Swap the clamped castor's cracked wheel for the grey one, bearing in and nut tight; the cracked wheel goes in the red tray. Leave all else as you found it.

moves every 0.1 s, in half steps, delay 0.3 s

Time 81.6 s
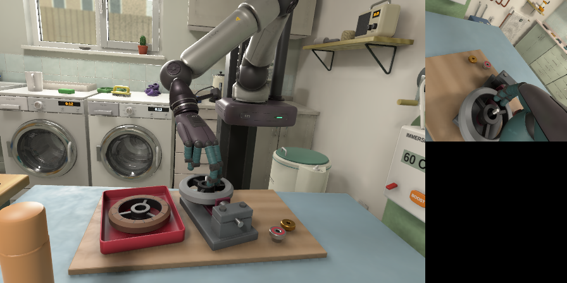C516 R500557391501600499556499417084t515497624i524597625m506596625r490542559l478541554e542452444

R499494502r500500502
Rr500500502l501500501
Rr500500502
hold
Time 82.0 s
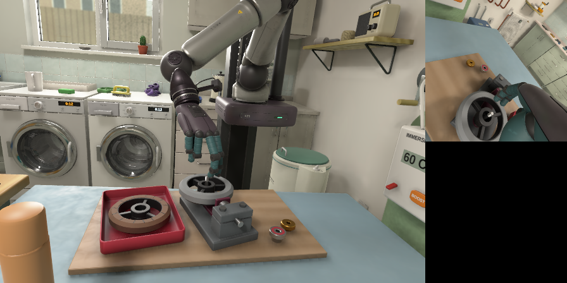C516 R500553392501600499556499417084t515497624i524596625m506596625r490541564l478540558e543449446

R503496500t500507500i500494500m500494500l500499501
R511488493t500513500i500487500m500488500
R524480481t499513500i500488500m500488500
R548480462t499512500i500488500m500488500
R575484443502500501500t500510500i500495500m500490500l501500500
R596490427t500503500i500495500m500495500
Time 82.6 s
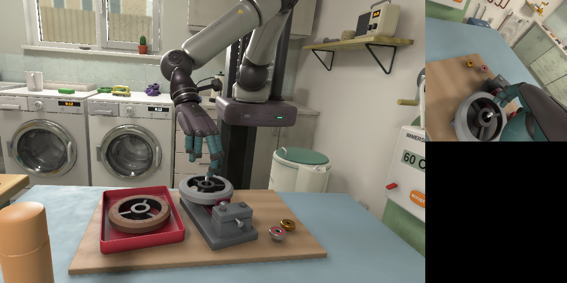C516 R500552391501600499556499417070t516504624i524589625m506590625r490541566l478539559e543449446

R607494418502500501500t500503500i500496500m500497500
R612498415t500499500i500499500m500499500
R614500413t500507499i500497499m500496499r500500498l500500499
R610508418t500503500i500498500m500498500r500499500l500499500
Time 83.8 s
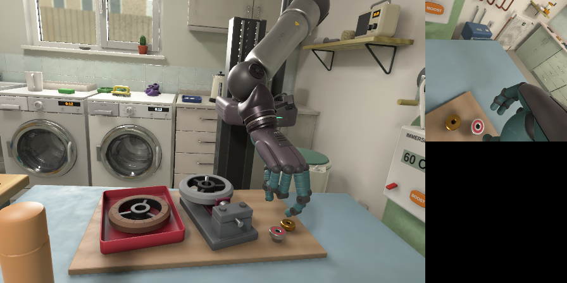C516 R538559361500600501556501417040t515520625i524575625m506575626r490540566l478539560e562459442

hold
R499500502
hold
R499502502
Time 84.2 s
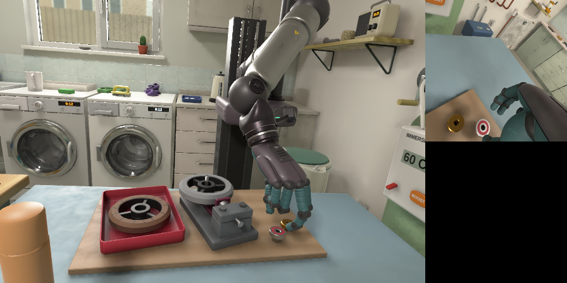C516 R539564361500600500556500417041t515519625i524575625m506575626r490540566l478539560e562462441

R499512504
R499524504
R499536504
R497540503
R499536502
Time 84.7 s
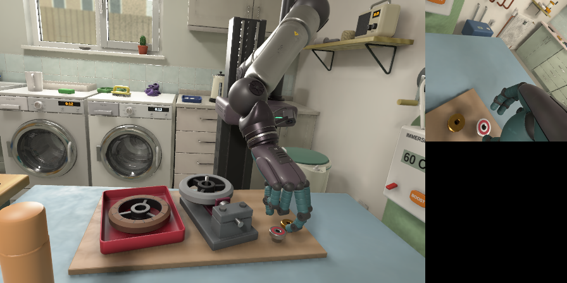C516 R539565361500600500556500417041t515519625i524575625m506575626r490540566l478539560e562462440

R499528502
R499516502
hold
hold
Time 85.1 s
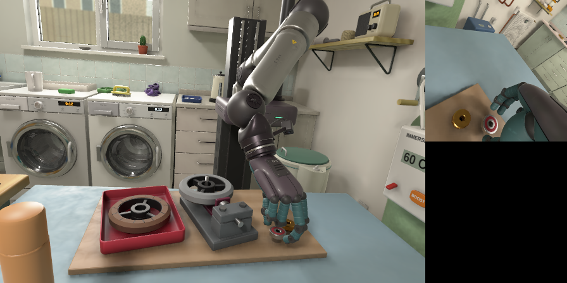C516 R539571361500600500556500417041t515519625i524575625m506575626r490540566l478539560e561465439

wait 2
Rt500506500i500495500m500494500
R500498503
Rt500506500i500495500m500494500
Rt500505500i500495500m500494500
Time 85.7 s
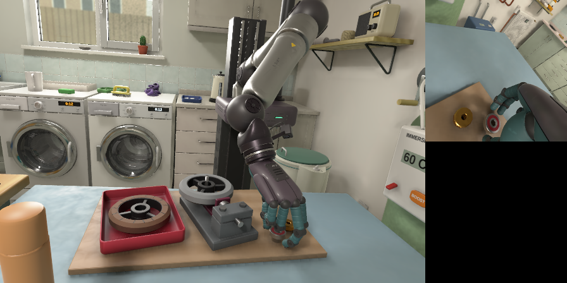C516 R539573361500600500556500417041t515519625i524575625m506575626r490540566l478539560e561466438

Rt500505500i500495500m500494500
Rt500501500i500495500m500494500
Rt500506498i500499499m500498498l500500499
Rt501514496i499496499m500495497r500500497l501500498
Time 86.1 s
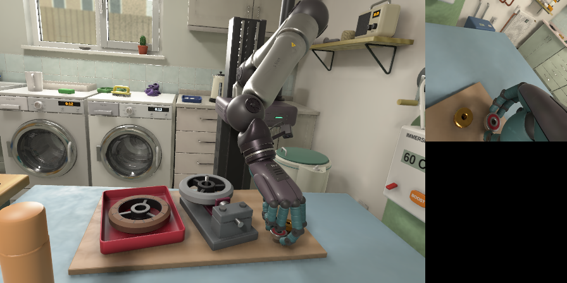C516 R539573361500600500556500417028t515526625i524569625m506568626r490540566l478539560e561466438

Rt502522493i499493498m500492496l501500497
Ri498491498r500500497
Ri498490497m500490496r500500497l501500497
Rr500500497
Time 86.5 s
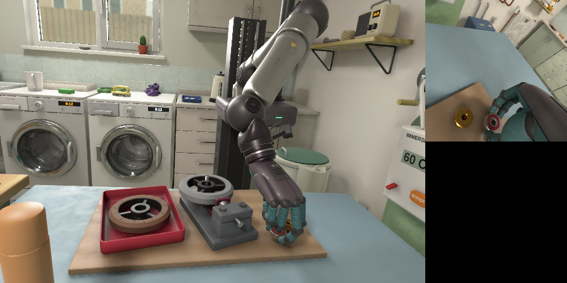C516 R539573361500600500556500417025t515527624i524567625m506566625r490540565l479539559e561466438

Rr500500497l501501498
Rr500500497l500500498
R499494502
R499484502r500501497l500501498
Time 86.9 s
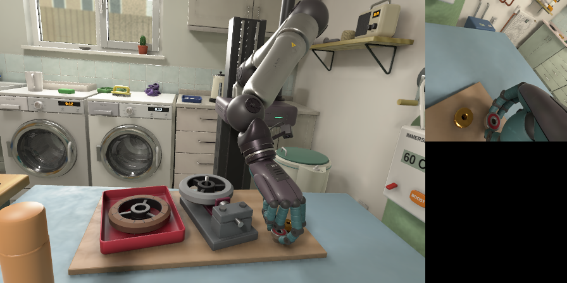C516 R539573361500600500556500417023t516528624i523567625m506566625r490540561l479539555e561466438

R499466502
R499444502
R495420506500496500500t501519494r499501499l500501499
R485402514500490500500
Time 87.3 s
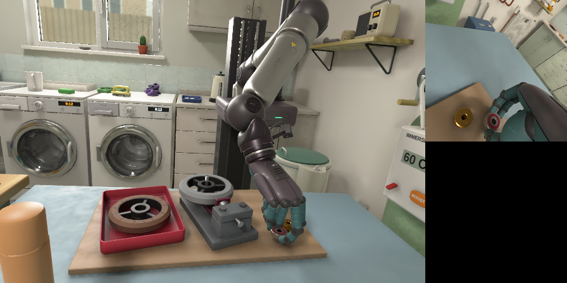C516 R539572361500600500556500417023t516528624i523567625m506566625r490540558l479540553e561466438

R469400524500486500500
R454414535500484500500r500501499
R436440548500484500500
R418466562501482498500
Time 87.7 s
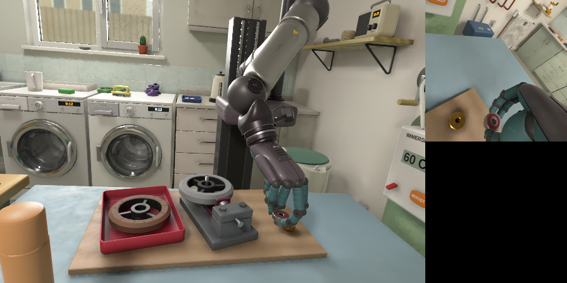C516 R538562362500600500557500418023t516528624i523567625m506566625r490542557l479541551e561460442

R402484571501480498500
R394494578500478500500
R393498579500480500500
R397500578500482500500
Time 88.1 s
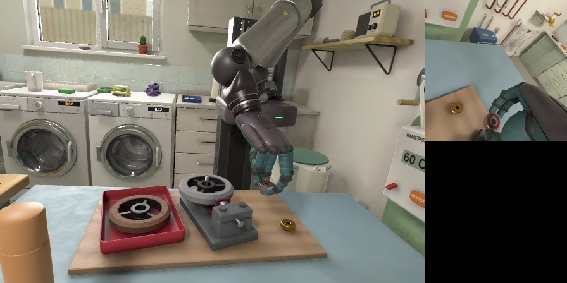C516 R529551368500600500564500424023t516528624i523567625m506566625r490542556l478541551e557453445

R410500568500486500500
R430500554t500519494i499490497r500501500l500501500
R454500535
hold
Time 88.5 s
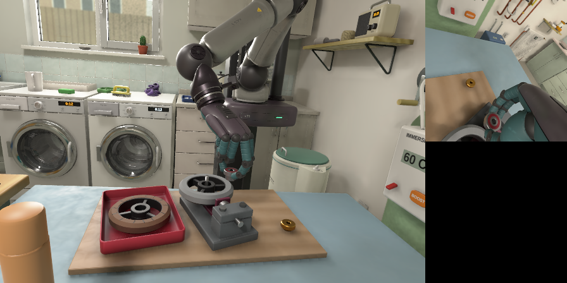C516 R513550380500600500573500431023t516528624i523567625m506566625r490542556l478541551e547451445

R489498509
R496498505
hold
hold
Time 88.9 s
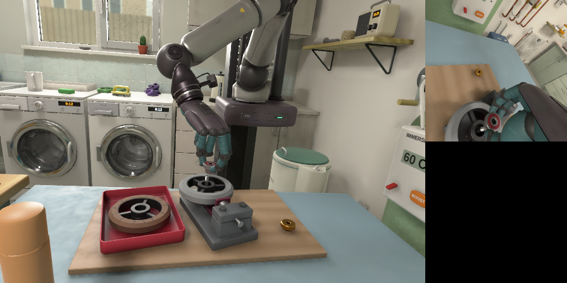C516 R504550387500600500575500434023t515528624i524567625m506566625r490543556l478542551e541451444

hold
R497502503
R496506505
R496510505
R497512503
R500512503
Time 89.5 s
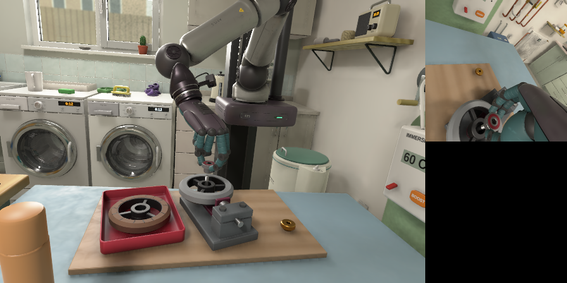C516 R503550387500600500575500434023t515528624i524567625m506566625r490543556l478542551e541451444

R500512503
R500512503
R500512503t502519495
R500514503
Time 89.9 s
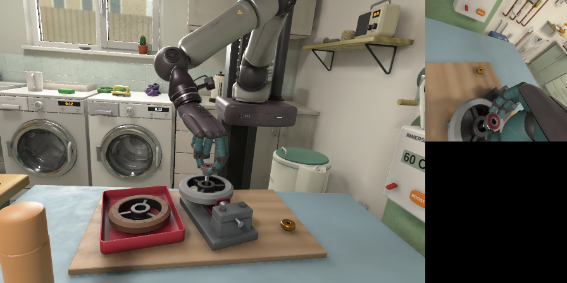C516 R503552387500600500575500434023t515528624i524567625m506566625r490543556l478542551e540452444

R500512503
R499512502
R499512502
R499512502
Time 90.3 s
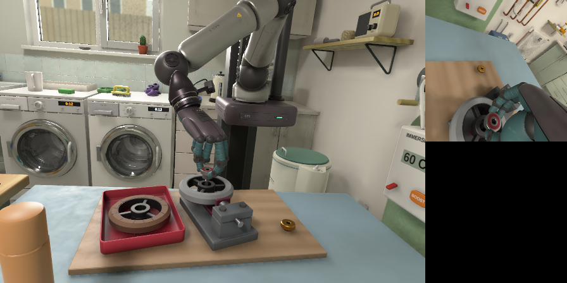C516 R503554388500600500575500434023t515528624i524567625m506566625r490543556l478542551e540453443

R500514503
R500514503
R500514503
R500512503
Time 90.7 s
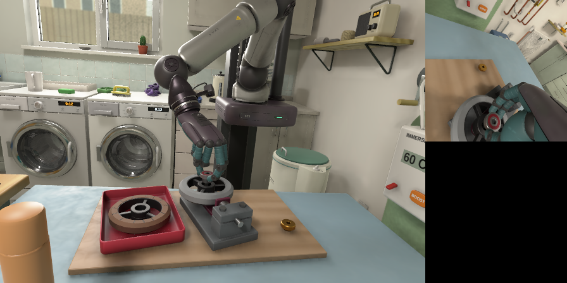C516 R503557387500600500575500434023t515528624i524567625m506566625r490543556l478542551e540454442

R500514503
hold
R499496502
hold
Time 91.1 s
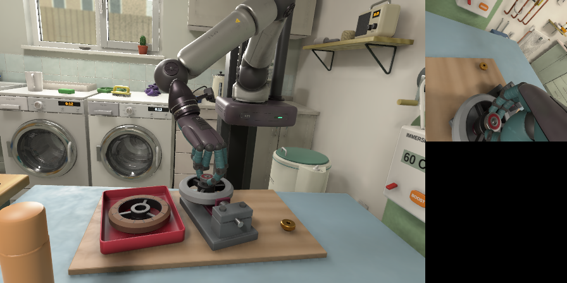C516 R503558387500600500575500434023t515528624i524566625m506566625r490543556l478542551e539455441

hold
hold
hold
hold
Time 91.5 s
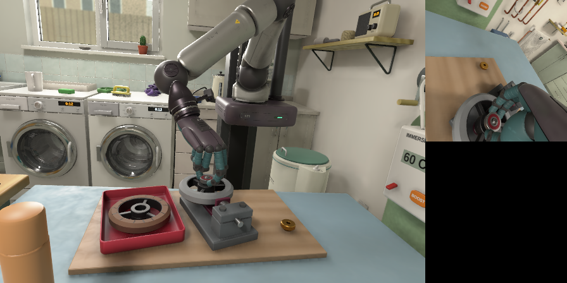C516 R503559387500600500575500434023t515528624i524566625m506566625r490543556l478542551e539456441

hold
R500496503t502514496i499493498m500493498
Rt500504499i500498499m500498499
R500494503t500499500i500501500m500501500
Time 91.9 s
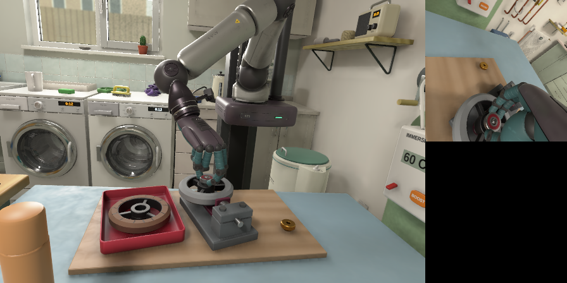C516 R503559387500600500575500434023t515528624i524566625m506566625r490543556l478542551e539456441

R500492503t500497500i500503500m500503500
R500486503t500496500i500504500m500504500
R499480502
R500476500t500497500i500501500r500499501l500499501
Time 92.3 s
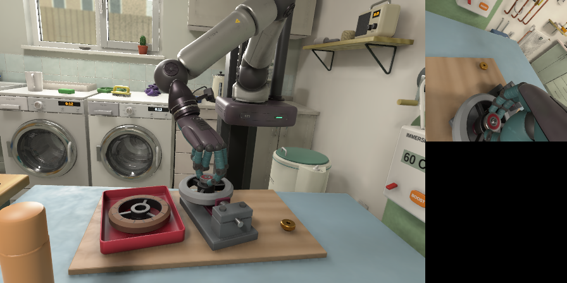C516 R503559387500600500575500434026t515527625i524568625m506567625r490543556l478542551e539455441

R500472500500500497500m500501500r500500503l500500503
Rt500499500i499500500r500499504l500499504
R500486503l501498506
Rr500497504l501498504
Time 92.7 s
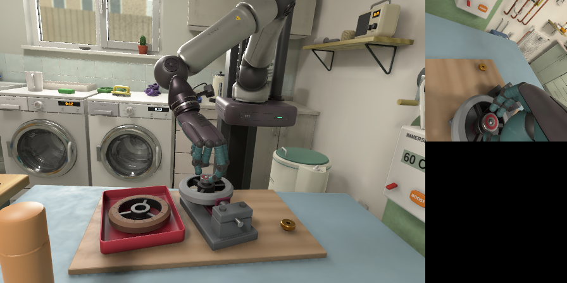C516 R502556388500600500575500434033t515523624i524571625m506571625r490543557l478542551e540454442

Rr500498504l500500502
Rl500500502
Rr500500502
Rt500506500i500496501m500494500r500500502l501499501
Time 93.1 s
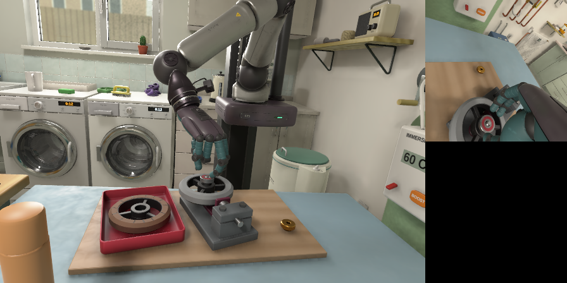C516 R503553387501600500575499434034t515522624i524571625m506571625r490541561l479540557e540453443

Rt500512500i500490501m500488500
Rt500512500i500488500m500488500
Rt500505499i500497499m500497499
Rt501517494i499491497m499492496r500501498l500500499
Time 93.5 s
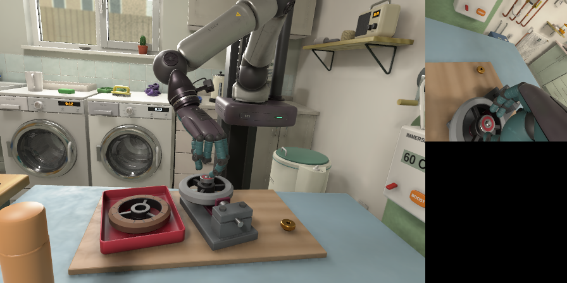C516 R503553388501600500575499434028t515525625i524569626m506568625r490540565l479539559e540453443

Rt500504499i500497499m500497499r500501500l500500501
Rt501514495i499491497m500492497r500501499l500500499
Rt503521490i498488496m500489495r500500497l500500497
Rt499494503i501502502m500503502r500500501l500500501
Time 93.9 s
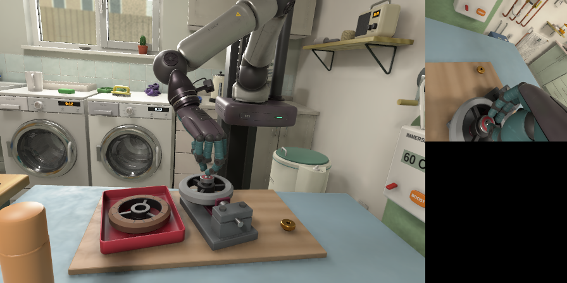C516 R503553388501600500575499434001t516541622i523558624m506557623r490540565l479539559e540453443

Rt499491504i501505502m500504503r500500502l500500501
Rt499491503m500504502l500500502
R499506502i500501500m500502501
R499512502
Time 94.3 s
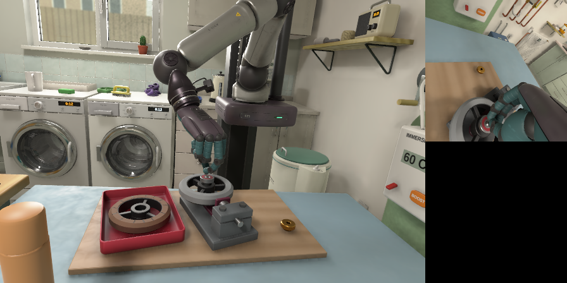C516 R503553388501600500575499434000t516543622i523556625m506554623r490540564l479539559e540453443

R499518502i500499500
R499518502
R499520502
R499522504
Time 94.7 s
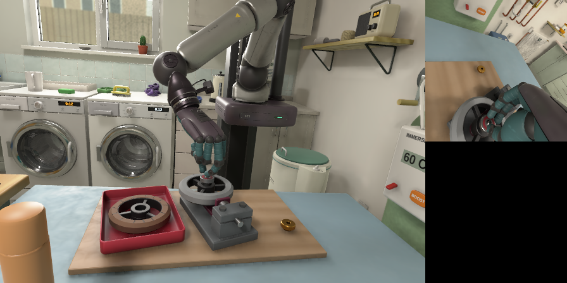C516 R502555388501600500575499434006t515537624i524558625m506557625r490541566l478539560e539453443

R498528506t501502500m500499500
R496532507t501507498i499498500m500498499r500500498l501500498
R496536507t501508498m500498499r500500497
R498536506t502509498l501500497
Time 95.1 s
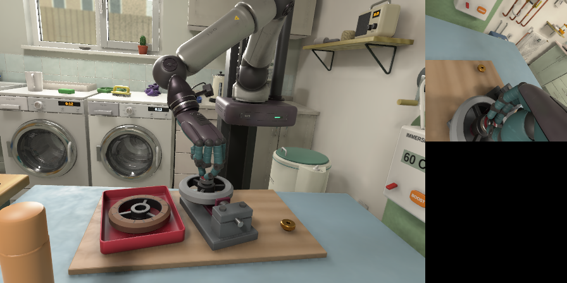C516 R502556387501600499575498434007t514535624i524557625m506557625r490541566l478539560e539454442

R496538505t502509498i500499500m500499500r500500497
R496538505t502507498r500500497l500500498
R496536505t502505498r500500497l500500498
R498534506t502504499i500501501m500501501r500500497l500500498
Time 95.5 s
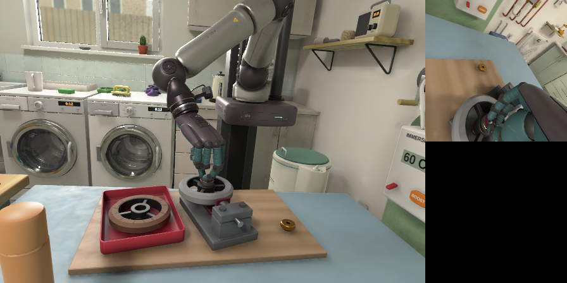C516 R502557388501600498575498434002t514538624i523555624m506554623r490540563l479539557e538455441

R498526506t502503499i500502501m500502501r500501498l500501498
R499518504t502504499
R500506503i500501501r499501500
R502496501t502506498i500500501m500501500r499501500
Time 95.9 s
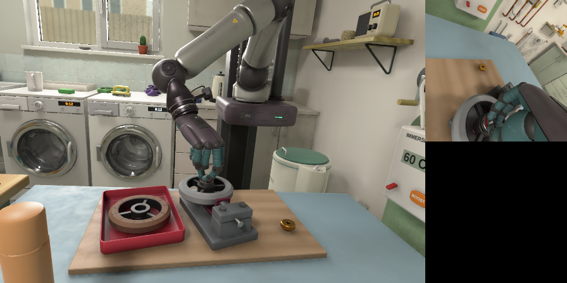C516 R502558387502600498575498434002t513537624i523555623m506554623r491540559l479539554e538456441

R502482501t502507498m500499500r500501499l500501499
R500470503i500499500m500499500r500501498
R502460501500500503500l500501498
R500458503t501500500i500500501m500501501l501500500
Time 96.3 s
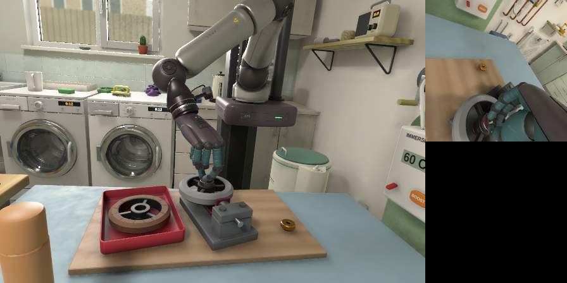C516 R502557388501600499575499434002t514538623i523555624m506555624r490542559l478540553e538455442

R500470503t500493502i501503501m500504501r500498506l501498505
hold
Ri500501500m500502501
Rr500500502l500500502
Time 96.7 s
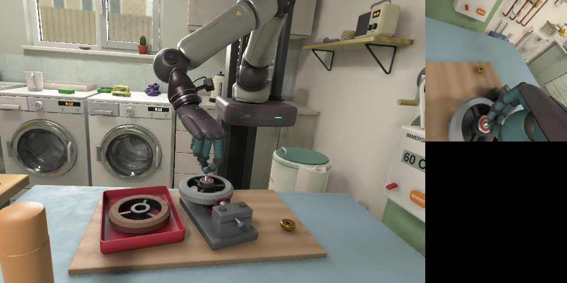C516 R502552388500600500575500434000t515542622i523556625m506554624r490542557l479541552e540453444

Rr500500502l500500502
R504498501t500491500i500509500m500509500r500500502
R520494496t500484500i500516500m500517500r500500502l500500502
R540490487500496500500
R570490476500482500500i500508500
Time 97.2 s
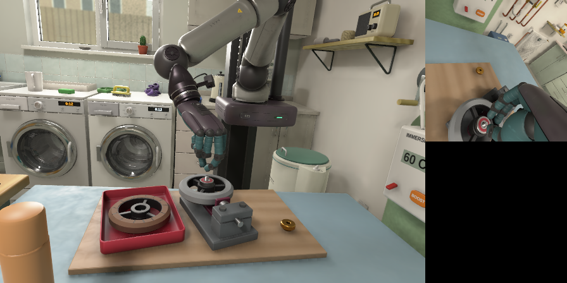C516 R502551388500600500575500434007t515536624i524558625m506558625r490540564l479539558e540451444

R597492467500462500500m500502500
R615496461500436500500
R622498459500414500500
R623500458500402500500
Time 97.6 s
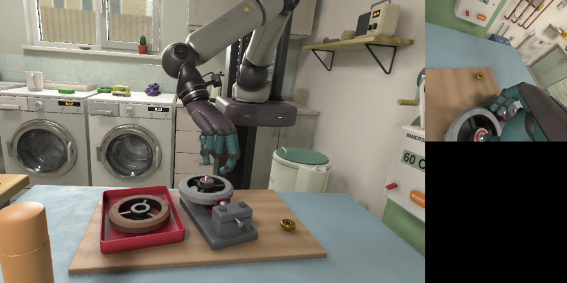C516 R509550385500600500578500438038t515521624i524573625m506574625r490540566l478539560e543451445

R622504459500398500500
R615516461500398500500
R602532466500402500500
R580560474501410498500
